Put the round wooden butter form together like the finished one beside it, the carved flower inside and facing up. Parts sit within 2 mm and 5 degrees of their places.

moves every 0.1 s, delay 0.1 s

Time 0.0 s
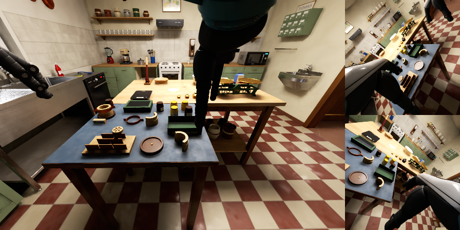C531 R514524299500600500537500593096t515488623i521606624m504606625e572488248 L433518287500600500463500407096t515512623i521394624m504394625e373513238

hold
R500497499 L500497499
R499489498e500498504 L499490498e498492503
R499480498501500500500e499493506 L499481498e496483505
R499475499e498488504 L499475498501500500500e497476503
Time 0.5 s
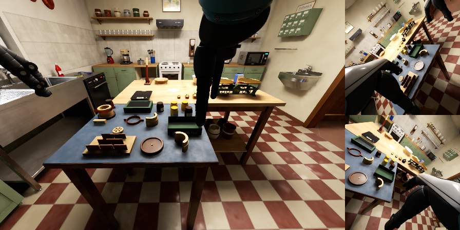C531 R515522300500600501537499593096t515488623i521606624m504606625e572490250 L434517288500600500463500407096t515512623i521394624m504394625e373513240

R500476499e497486501 L500476499e498475500
R500478500e497486500 L501478501e498476500
R501480502e498486500 L501480502e498477501
R500483502e499486500 L500482502e498478501
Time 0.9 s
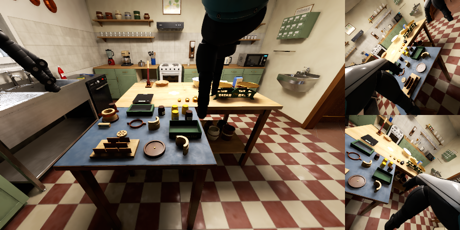C531 R516522304500600501537499593096t515488623i521606624m504606625e573494254 L435516292500600501463501407096t515512623i521394624m504394625e373512244

R501488502499500500500e500488501 L500487502499500500500e496482502
R501496501e501496503 L501495502e497491504
hold
hold
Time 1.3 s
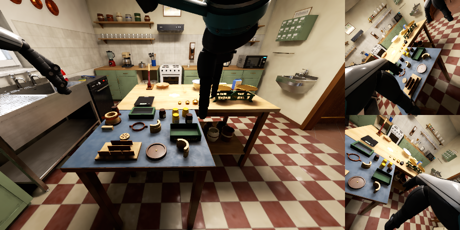C531 R517524306500600500537500593096t515488623i521606624m504606625e574497257 L436519295500600500463500407096t515512623i521394624m504394625e373512247

R500499500
hold
hold
hold
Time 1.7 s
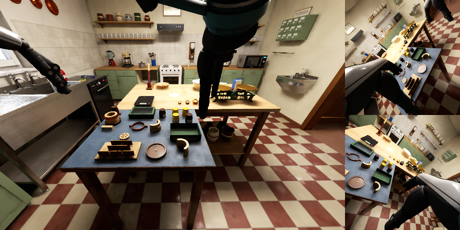C531 R517524306500600500537500593096t515488623i521606624m504606625e574496257 L436518294500600500463500407096t515512623i522395624m505394625e373512247

Li501500500m501500500
Li502500500m502500500
Li502500500
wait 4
L499504504t500497501i500507501m500504500
L499508509t500491501i500512501m500509500
L498514518500502500500t500489501i501514500m500512500
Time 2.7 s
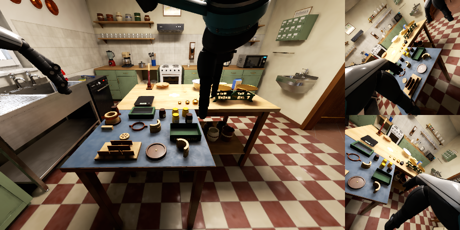C531 R517524306500600500537500593096t515488623i521606624m504606625e574496257 L436519296500600500463500407096t515510624i523399625m506396625e373513249

L497521526500504500500t500489500i501504500m500512500
L496528534500505500500t500496500i500504500m500505500
L495532539500506500500t500495500m500504500
L495534541501507500500t500494500i500505500
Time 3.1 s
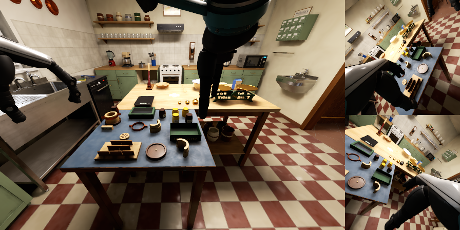C531 R517524306500600500537500593096t515488623i521606624m504606625e574496257 L435529307500600499458500409075t515499624i524409625m506408625e370523260

L496535542501507500500t500498500i500501500e498533528
L496535542501507501500t500496500i500502500m500503500e500518514
L495534542501507501500t500501500i500499500m500501500e500510507
L495534542501507500500
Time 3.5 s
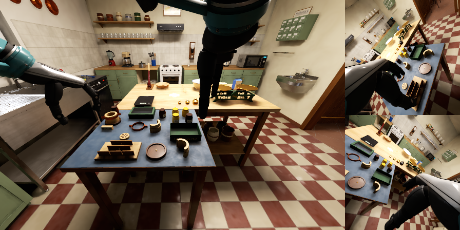C531 R517524306500600500537500593096t515488623i521606624m504606625e574496257 L433544325500600500449500414068t515494624i524412625m506411625e370533269

L495534543500507500500
L494535543500507500500
L494535542501507500500
L494534542501506500500
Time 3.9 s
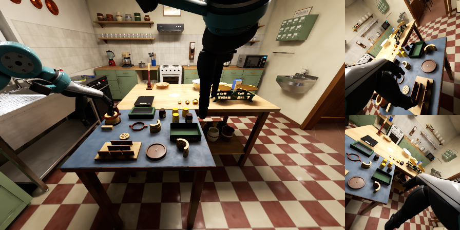C531 R517524306500600500537500593096t515488623i521606624m504606625e574496257 L431559343500600499440499420070t515496624i524411625m506411625e372538276

L495534542501506500500
L495535543501507500500
L495535543501507500500
L495535542501506500500
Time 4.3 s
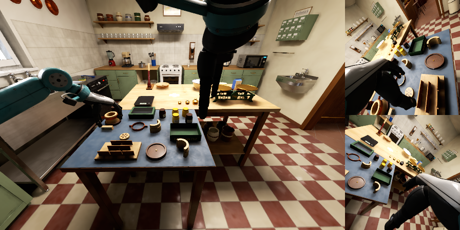C531 R517524306500600500537500593096t515488623i521606624m504606625e574496257 L429574361501600500432500427070t515496624i524411625m506411625e378549288

L495534541501506501500
L495537538501507501500
L496540533500507500500
L496539523500505500500
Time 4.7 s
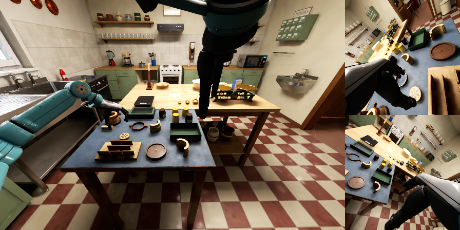C531 R517524306500600500537500593096t515488623i521606624m504606625e574496257 L428589378500600500425500434070t515496624i524411625m506411625e389560299

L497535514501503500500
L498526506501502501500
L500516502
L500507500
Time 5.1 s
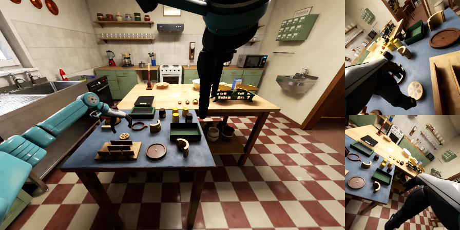C531 R517524306500600500537500593096t515488623i521606624m504606625e574496257 L427602383500600500422500438070t515496624i524411625m506411625e393564301

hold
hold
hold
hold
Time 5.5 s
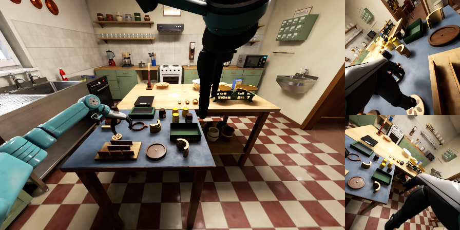C531 R517524306500600500537500593096t515488623i521606624m504606625e574496257 L427604383500600500422500438070t515496624i524411625m506411625e392564301

L494500499500501500500
L488500498500504499500
L479500496500509499500
L474500496500513500500
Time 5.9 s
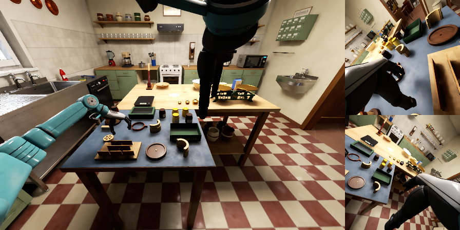C531 R517524306500600500537500593096t515488623i521606624m504606625e574496257 L423604382501600500419500441070t515496624i524411625m506411625e392564301

L477500496500511500500
L485500497500506500500
L492500499
hold
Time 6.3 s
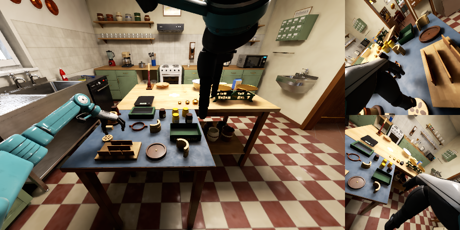C531 R517524306500600500537500593096t515488623i521606624m504606625e574496257 L415604381501600500412501452070t515496624i524411625m506411625e393563302

hold
hold
hold
L500495500
L499488500
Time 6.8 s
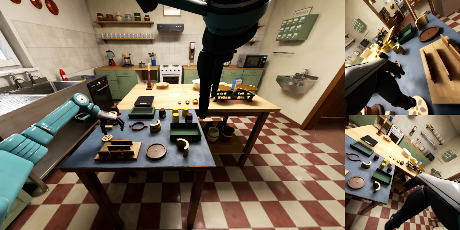C531 R517524306500600500537500593096t515488623i521606624m504606625e574496257 L415603381501600500412501452070t515496624i524411625m506411625e393563302

L497476499
L492470498500498500500
L480479496500493500500
L471496494500490500500
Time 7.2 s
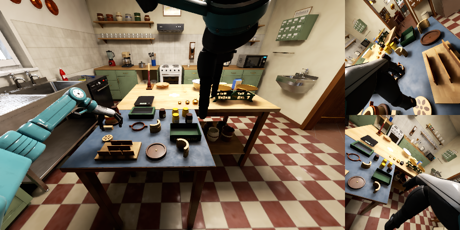C531 R517524306500600500537500593096t515488623i521606624m504606625e573496257 L412594380500600500413501450070t515496624i524411625m506411625e391559301

L475515495500490500500e484498484
L485527497500491500500
L494526498
L498518499500498500500
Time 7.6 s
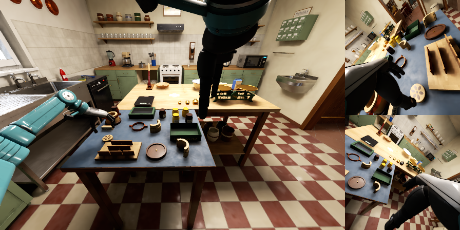C531 R517524306500600500537500593096t515488623i521606624m504606625e574496257 L403601379500600500421500439070t515496624i524411625m506411625e386560296

L500508500
hold
L500500500
hold
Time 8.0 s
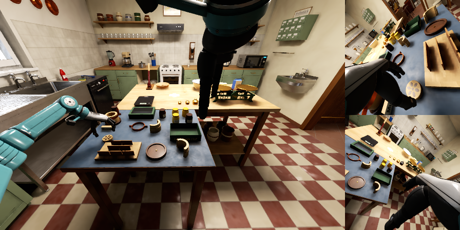C531 R517524306500600500537500593096t515488623i521606624m504606625e574496257 L403604379500600500422500438070t515496624i524411625m506411625e386560296

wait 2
L500505501
L500511501t500497500i500503500m501503500
L500518500t500492500i500508500m501508500
L500523500t500488500i500512500m500512500
